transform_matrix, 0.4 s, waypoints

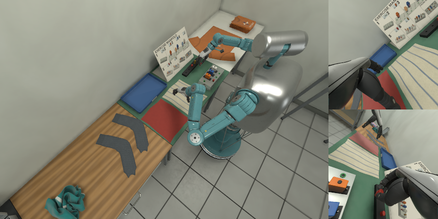R 503 -140 141, 4 6 -100, 47 88 8, 7, tips 15 36 124, 23 58 125, 6 59 125. L 425 259 158, 0 0 -100, -100 0 0, 96, tips 15 12 123, 21 -106 124, 4 -106 125. Base. Camera 141 807 1064, 31 -37 -87, -78 -62 -1
right matrix: -0.884 0.466 0.044 0.503 0.468 0.881 0.063 -0.140 -0.009 0.076 -0.997 0.141; gripper: 0.007; thumb: 0.015 0.036 0.124; index: 0.023 0.058 0.125; middle: 0.006 0.059 0.125
left matrix: 0.000 -1.000 0.000 0.425 -1.000 0.000 -0.001 0.259 0.001 0.000 -1.000 0.158; gripper: 0.096; thumb: 0.015 0.012 0.123; index: 0.021 -0.106 0.124; middle: 0.004 -0.106 0.125
base: 0.000 0.000 0.000

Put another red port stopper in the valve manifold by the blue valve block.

right matrix: -0.963 0.267 0.023 0.351 0.268 0.961 0.068 -0.168 -0.004 0.072 -0.997 0.126; gripper: 0.000; thumb: 0.016 0.049 0.119; index: 0.023 0.051 0.123; middle: 0.006 0.052 0.122
left matrix: 0.000 -1.000 0.000 0.425 -1.000 0.000 0.000 0.259 0.000 0.000 -1.000 0.158
